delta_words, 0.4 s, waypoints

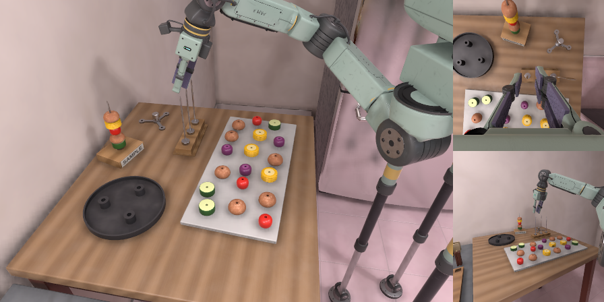R -134 389 789, -37 93 6, 17 0 98, 26. Base. Camera 613, -1 62 78, 100 2 0

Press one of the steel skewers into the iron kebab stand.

R left 3 down 156 near 3 tipaway 0 B500500500
